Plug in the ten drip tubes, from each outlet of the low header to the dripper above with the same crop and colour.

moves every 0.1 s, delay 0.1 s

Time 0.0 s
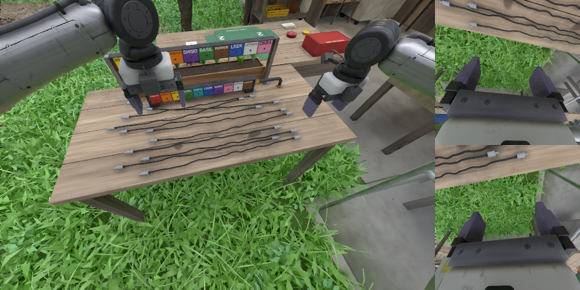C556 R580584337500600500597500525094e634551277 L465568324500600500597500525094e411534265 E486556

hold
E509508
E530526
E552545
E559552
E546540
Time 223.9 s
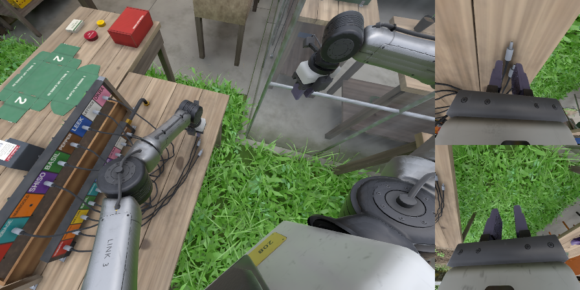C569 R568604334500600500597500526025e642561299 L475672332500600500597500474021e445596262 E465569

L498500501
hold
hold
hold
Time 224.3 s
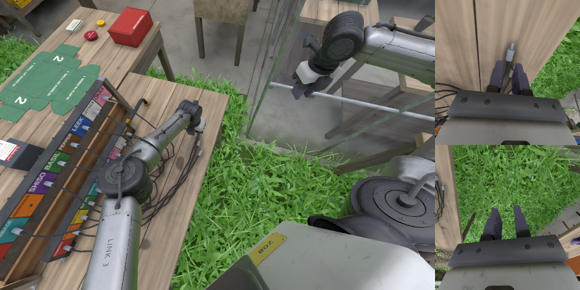C569 R568604334500600500597500526025e642561299 L474672332500600500597500475021e445596262 E465569

L501511499500501500500
L501522499
L501528498
L501525499
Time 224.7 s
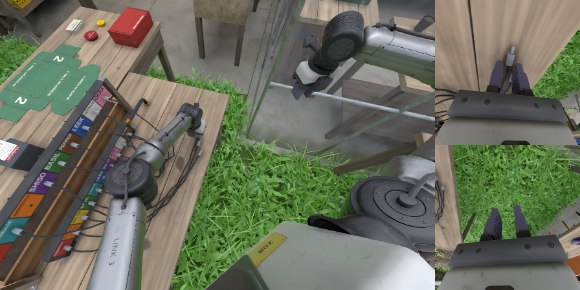C569 R568604334500600500597500526025e642561299 L474680332500600500596500474021e450601261 E465569

L500516500
hold
L499505498500500500479
hold
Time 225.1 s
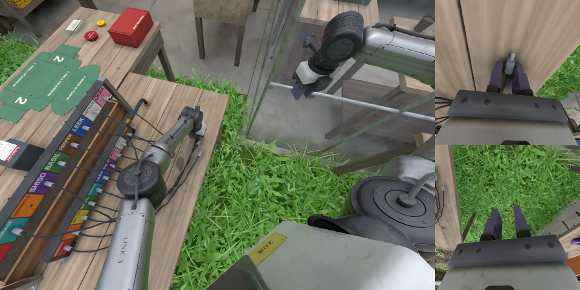C569 R568604334500600500597500526025e642561299 L474683332501600500596499474021e453603261 E465569

hold
hold
hold
hold
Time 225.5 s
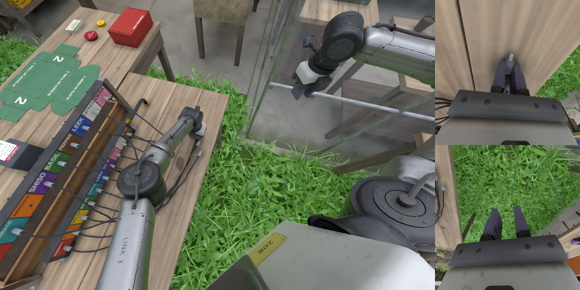C569 R568604334500600500597500526025e642561299 L475683332501600500596499474012e452603261 E465569

hold
hold
hold
hold
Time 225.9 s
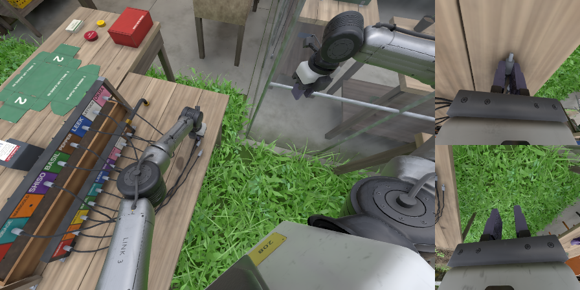C569 R568604334500600500597500526025e642561299 L475683332500600500596500474012e452603261 E465569

hold
hold
hold
L498492499
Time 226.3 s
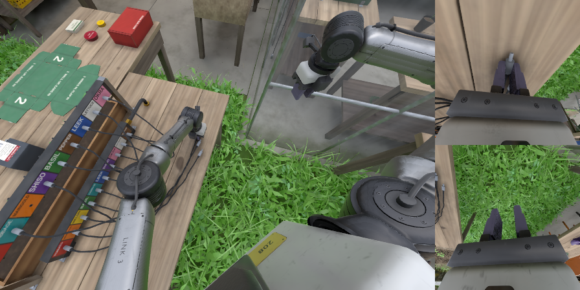C569 R568604334500600500597500526025e642561299 L475683332500600500596500474012e452603261 E465569

L497479499500499500500e482483504
L492461502500496500500
L487451505500493500500
L483446506500491500500
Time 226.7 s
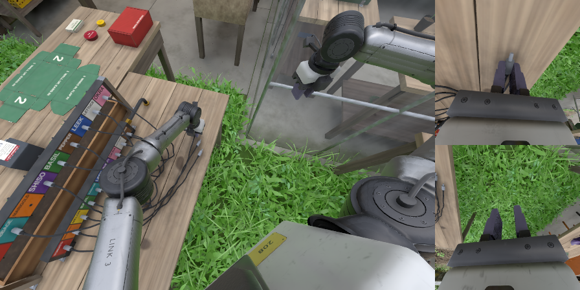C569 R568603334500600500597500526025e642561299 L472669333500600500598500479012e443594262 E465569

L481446505500490500500
L480446505499489500500e479467500
L480446506499489500500e482467499
L480446504500488500500e482468499
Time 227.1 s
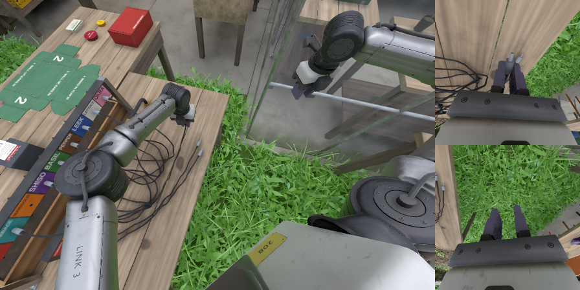C569 R568604334500600500597500526025e642561299 L464647335500600500600500494012e433581262 E465569

L478449499500488500500e478469494
L474453490500487500500
L470459480500486500500
L468469468500486499500
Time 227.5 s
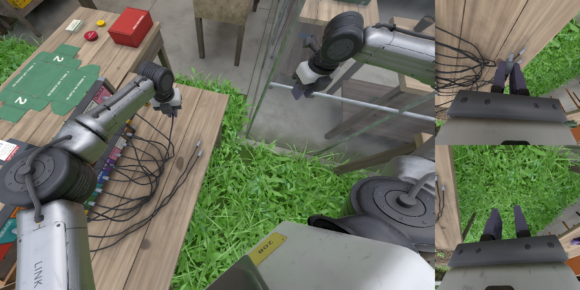C569 R568604334500600500597500526025e642561299 L453628331500600501599500512012e421569257 E465569

L467480459499487499500
L468491454499488500500e455487463
L470497452499489500500
L471500450499489500500
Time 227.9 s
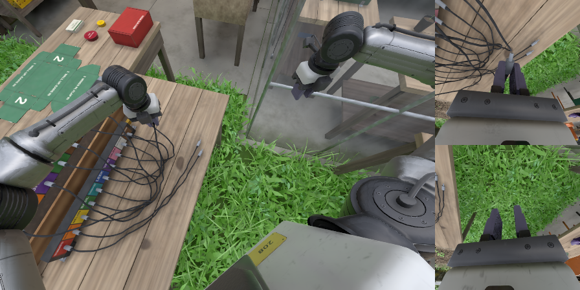C569 R568604334500600500597500526025e642561299 L440622314500600501596500529012e402563242 E465569

L471501449499489500500
L470501450499489500500e466495453
L470501450500489499500
L470501450500489499500
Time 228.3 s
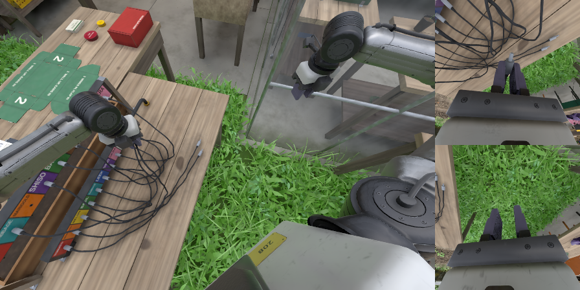C569 R568604334500600500597500526025e642561299 L428621293500600501590500544012e388562223 E465569

L470501450499489500500
L471500450499489500500
L471500451499489500500e483497447
L471500450499490500500e486496445
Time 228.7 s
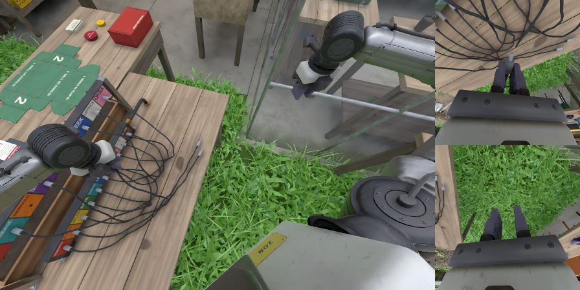C569 R568603334500600500597500526025e642561299 L416621272500600500581500558012e379561201 E465569

L471500451499490500500
L470500451500489500500
L470500451500489500500
L470499450500489500500
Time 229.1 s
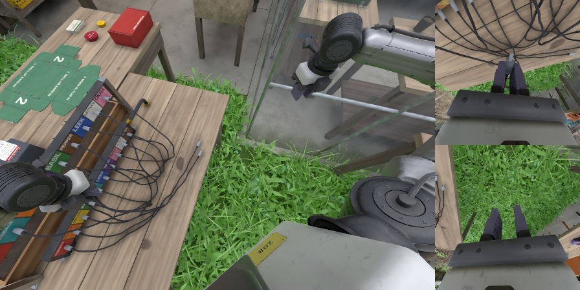C569 R568604334500600500597500526025e642561299 L404622252500600500572499570012e376563176 E465569

L471499451499489500500
L471500451499489500500
L471500451499489500500
L470499450500489500500
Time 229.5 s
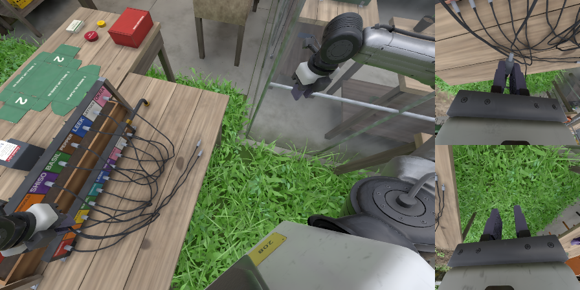C569 R568604334500600500597500526025e642561299 L392621232500600500560500580012e379564152 E465569

L471499451500489500500
L470500451500489500500
L470501452499489501500
L468503453499489501500e523506460
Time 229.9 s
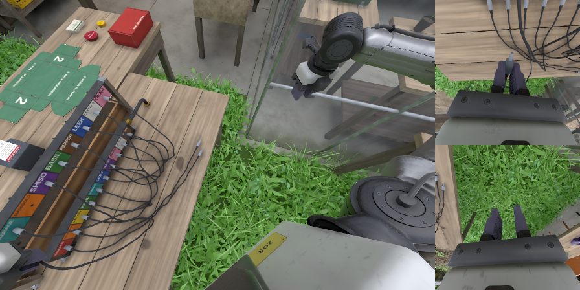C569 R568604334500600500597500526025e642561299 L379621211500600500546500589012e388566130 E465569

L466505455500489500500e523507466
L462510460500489500500e518506475
L460515468500490500500e510503487
L460517480499493500500e500501501
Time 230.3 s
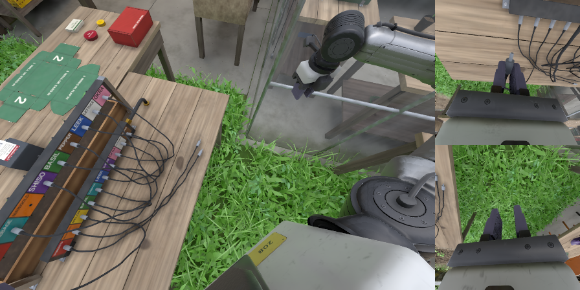C569 R568603334500600500597500526025e642561299 L364624195501600500532500595012e395568120 E465569

L462517491500495501500e493500509
L468514501
L476512505
L487506505
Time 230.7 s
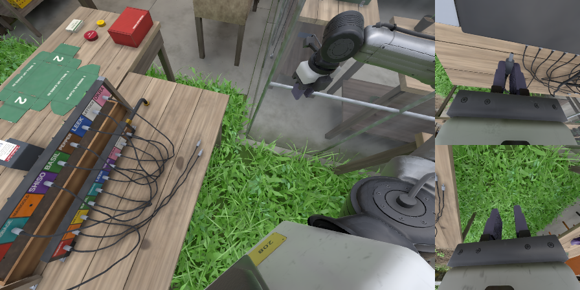C569 R568603334500600500597500526025e642561299 L351630193500600500528500596012e392567124 E465569

hold
hold
L500500500
hold
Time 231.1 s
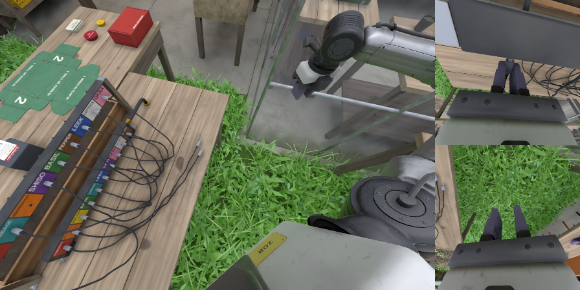C569 R568603334500600500597500526025e642561299 L350631194500600500528500596012e391567125 E465569

hold
hold
L496501502
L491501503
L487501504
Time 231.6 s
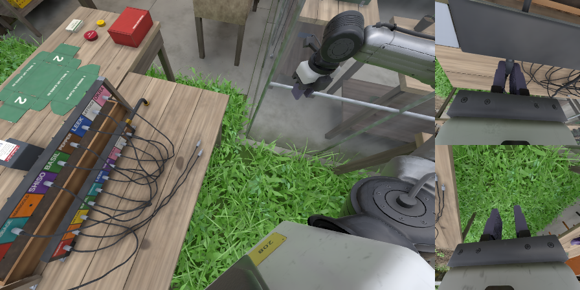C569 R568603334500600500597500526025e642561299 L348631194500600500528500596012e390567126 E465569

L485500504
L484498505
L481497506
L479496506
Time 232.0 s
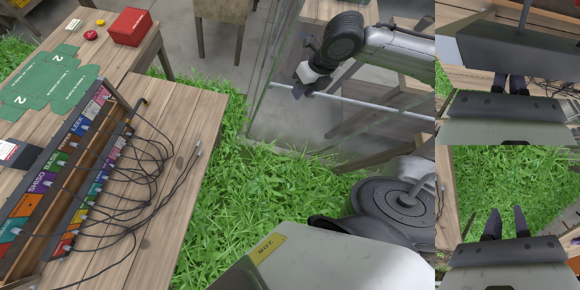C569 R568603334500600500597500526025e641561299 L344631195502600500528500596012e387567130 E465569

L478496506501499504500
L479495506
L483495505
L492497502501500504500
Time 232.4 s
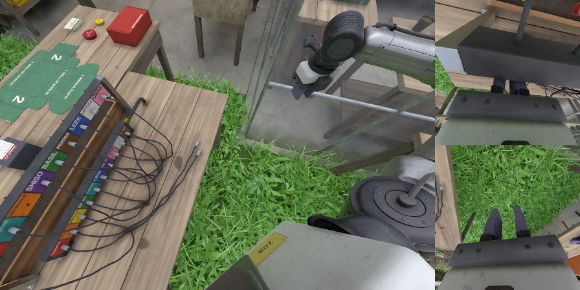C569 R569603334501600500597500526025e641561299 L342631196503600499528500596012e386567132 E465569

L501499500
L503500500
hold
hold
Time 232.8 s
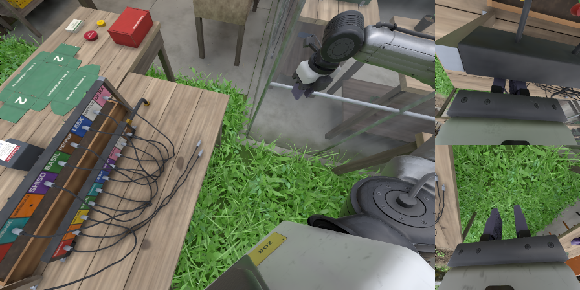C569 R568603334500600500597500526025e642561299 L344632195500600499528501596012e388567130 E465569

hold
L502499500501500500513
hold
hold
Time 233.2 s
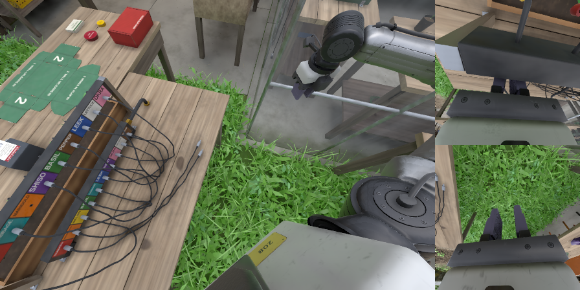C569 R568603334500600500597500526025e642561299 L344632195500600500527500596014e388567130 E465569

hold
hold
hold
hold
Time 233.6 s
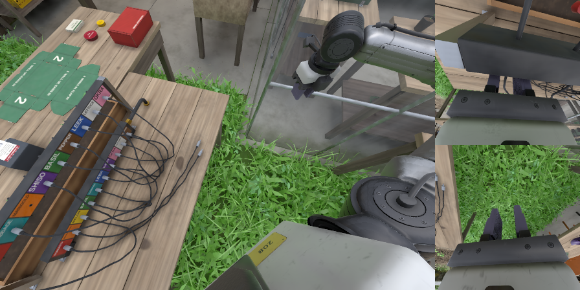C569 R568603334500600500597500526025e642561299 L344631195500600500527500596025e388567129 E465569

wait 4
L501500500
hold
hold
hold
L500504500500500501500
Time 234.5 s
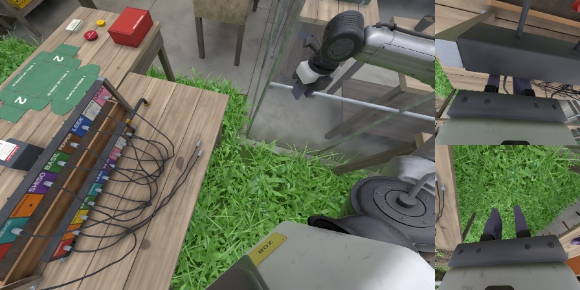C569 R568603334500600500597500526025e642561299 L344631195500600500527500596025e389567129 E465569

L500507500500500502500
L500509499500500502500
L500508499501500502500
L500505500
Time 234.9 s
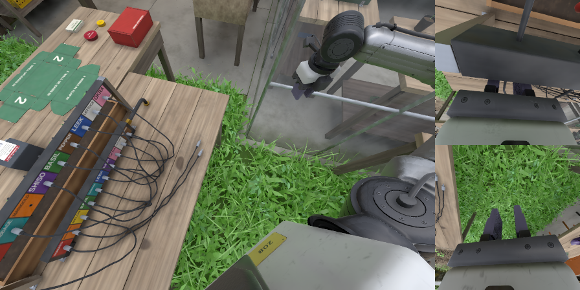C569 R568603334500600500597500526025e642561299 L344634195497600501527500596025e389567129 E465569

L501502500
hold
L500500500500500500475
hold
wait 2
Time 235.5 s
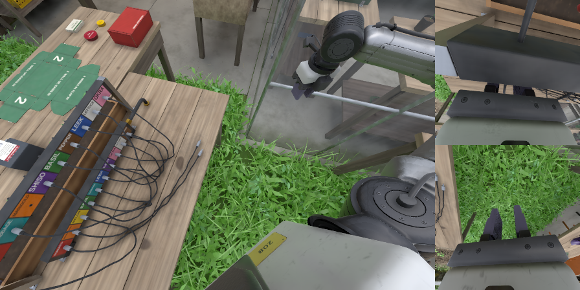C569 R568603334500600500597500526025e642561299 L344635195497600501527500596025e389567129 E465569

hold
hold
hold
hold
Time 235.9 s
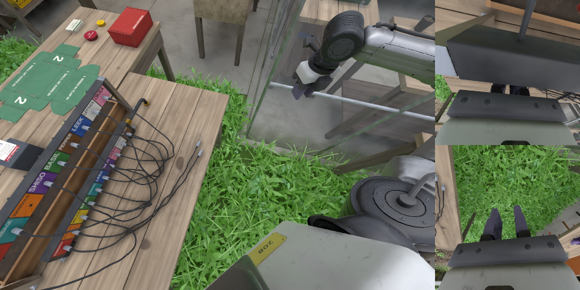C569 R568603334500600500597500526025e642561299 L344635195497600501527500596013e389567129 E465569

L499500500
L494497502500500499500
L488495504499500498500
L484494505
L481494505
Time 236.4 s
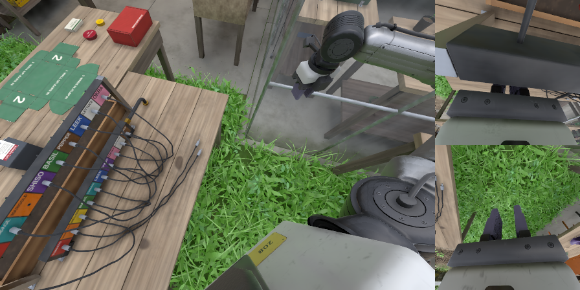C569 R568603334500600500597500526025e641561299 L343634196501600499528501596013e387567131 E465569

L480494505
L482494505
L492497502
L502499499501500502500
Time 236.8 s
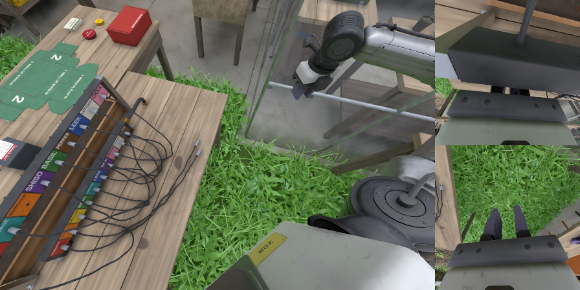C569 R568603334500600500597500526025e641561299 L343634195501600499528500596013e387567131 E465569

L504499499
L504499499
hold
hold
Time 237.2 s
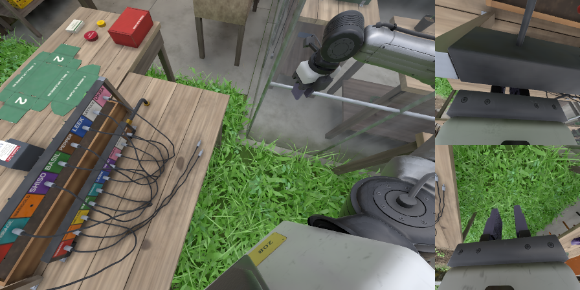C569 R568603334500600500597500526025e642561299 L344635195500600500528500596012e388567130 E465569

L504499500500500500513
hold
hold
hold
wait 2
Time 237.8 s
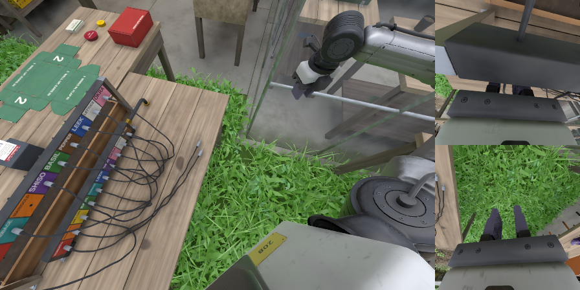C569 R568603334500600500597500526025e641561299 L345635195501600499528500596025e388567129 E465569

hold
hold
hold
L506490498
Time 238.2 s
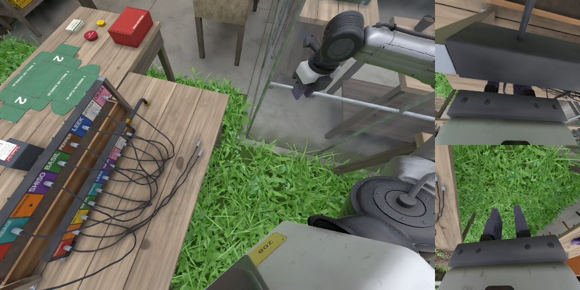C569 R568603334500600500597500526025e642561299 L345634195500600500528500596025e388567129 E465569

L513478497500500500497
L525469497500501500500
L536468501500503500500
L543478515500508500500
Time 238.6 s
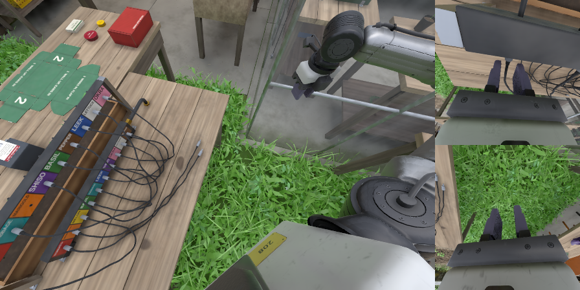C569 R568603334500600500597500526025e642561299 L352625194500600500529500596022e392567123 E465569

L544491531500512500500
L544498540500514499500
L543500542500515499500
L543500541500515499500
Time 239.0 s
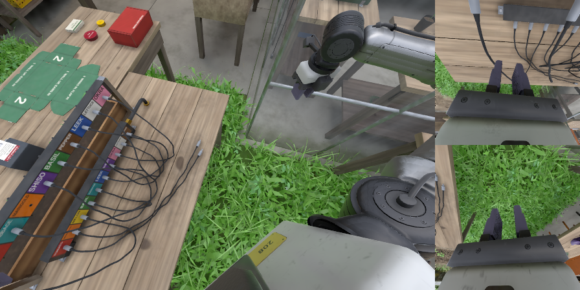C569 R568603334500600500597500526025e642561299 L370621206500600500544500590022e389566129 E465569

Re500500499 L543500541500515499500e482494535
L543500541500514500500e483493540
L542500542500514500500e482492545
L543501541500514499500e484493550
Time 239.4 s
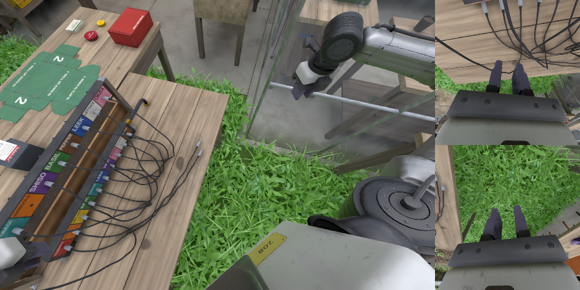C569 R568604334500600500597500526025e642562299 L388621223499600500562501579022e381564145 E465569

Re500498499 L543500541501515499500e487494553
L542500541500515500500e488496555
L542502541500515500500e492496561
L542505542500514500500
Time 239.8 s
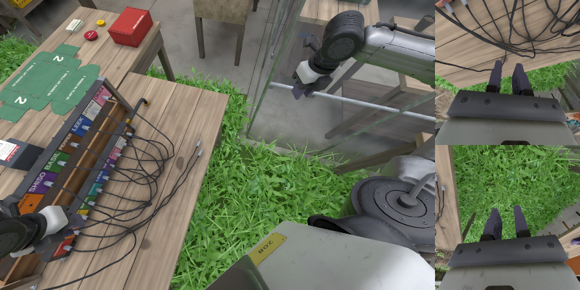C569 R568604334500600500597500526025e642561299 L405622240500600499577501564022e376562169 E465569

L541507542501514499500
L540511542501515499500
L539514541500515500500e509505563
L538518541500515500500e513505562
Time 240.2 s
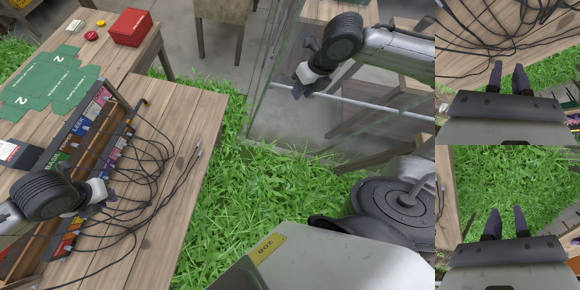C569 R568604334500600500597500526025e642561299 L422625258500600500589500546022e377564195 E465569

L537520541500515500500
L536522541500514500500
L535524541501514499500
L535524541501514499500
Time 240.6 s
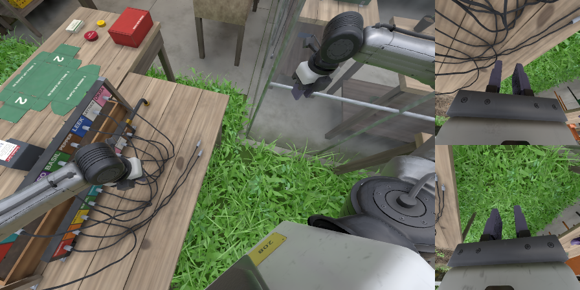C569 R568604334500600500597500526025e642561299 L438634275500600499596501527022e386569219 E465569

L534525540501515500500
L535524540501515500500e533514546
L534524540500515500500
L534524541500514500500
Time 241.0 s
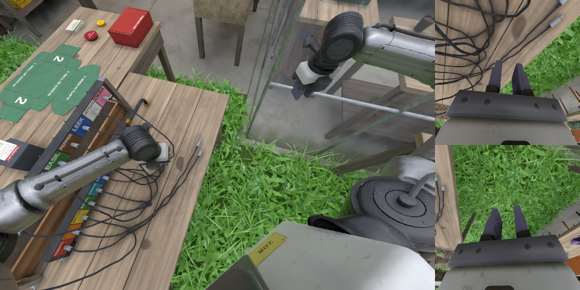C569 R568604334500600500597500526025e642561299 L452644291500600500600500506022e399575238 E465569

L534525541501514500500
L534526540501515500500
L533529539501515500500
L529535535500516500500e546522526
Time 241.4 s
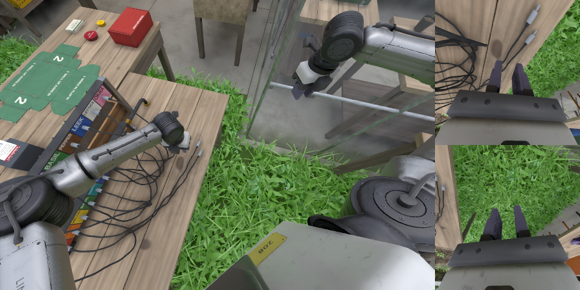C569 R568604334500600500597500526025e642561299 L466654308500600499599500485022e417584252 E465569

L524539529500516500500
L514538518501513500500
L505532507501509500500
L499520501
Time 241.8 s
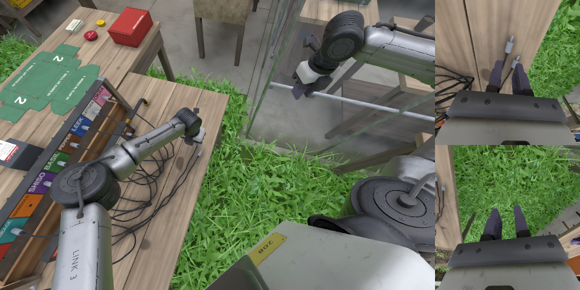C569 R568603334500600500597500526025e641561299 L475669318501600500594499466022e431593257 E465569

hold
hold
L499499500500501500500
hold
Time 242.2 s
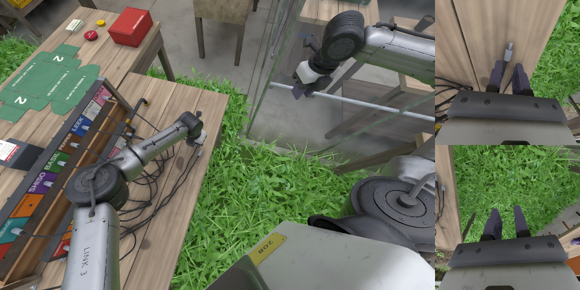C569 R568603334500600500597500526025e642561299 L475672319500600500593500463022e431595257 E465569

L499500500500500500500
hold
hold
L500511499500501500500
L499522499500502500500
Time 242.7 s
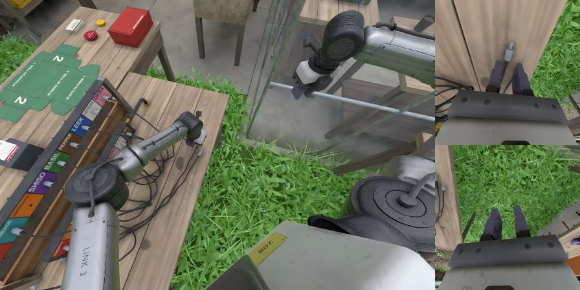C569 R568603334500600500597500526025e642561299 L475673319500600500593500463022e432595257 E465569

L500528499
L500525500
L500516500
hold
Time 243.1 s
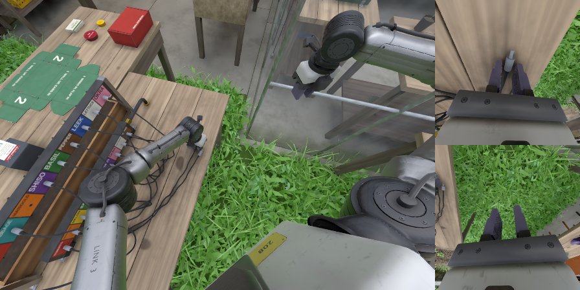C569 R568603334500600500597500526025e642561299 L475683318500600500592499461022e435602256 E465569

hold
L500500500500500501478
hold
hold
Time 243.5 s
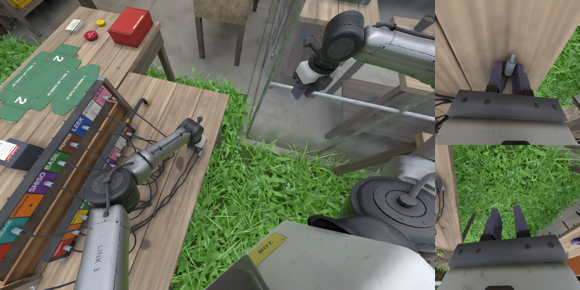C569 R568603334500600500597500526025e642561299 L475684318500600500592500461022e436602256 E465569

hold
hold
hold
hold
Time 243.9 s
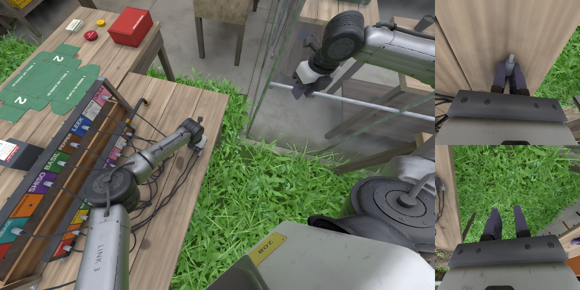C569 R568603334500600500597500526025e642561299 L475684318500600500592500461012e436602256 E465569

hold
L499488500e494489502
L498475501500499499500e488481502
L491461503500494500500e481475500
L486453504500490500500e478473499
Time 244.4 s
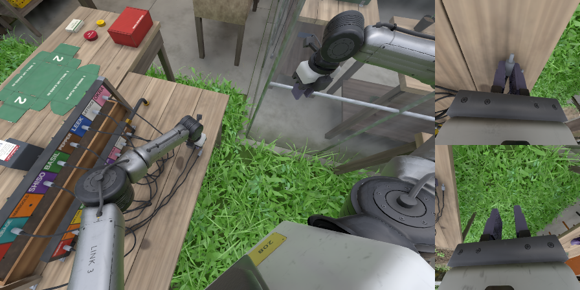C569 R568604334500600500597500526025e642561299 L474675319500600500593500464012e431596257 E465569

L482448505500487500500e477468499
L481447506500485500500
L480446507500484500500
L479447506500484500500
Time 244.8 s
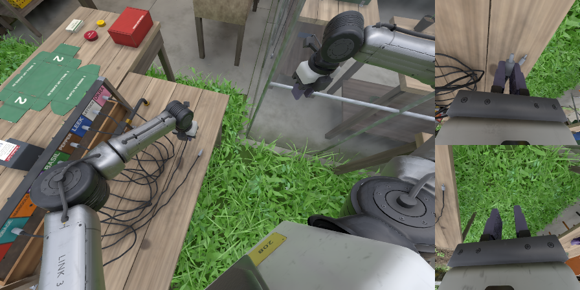C569 R568604334500600500597500526025e642561299 L466653321500600500599500484012e422583256 E465569

L478448504499483500500e483470494
L476450501499482500500e482469492
L472453494500482500500e477471487
L467459486500481500500e471476480
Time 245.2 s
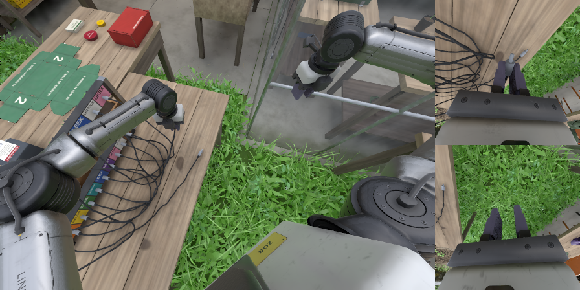C569 R568603334500600500597500526025e642561299 L456632321500600500600500509012e414570252 E465569

L463469476500481500500e466480473
L461479469499481499500e464485467
L461488463499482499500e463488462
L461495460499483500500
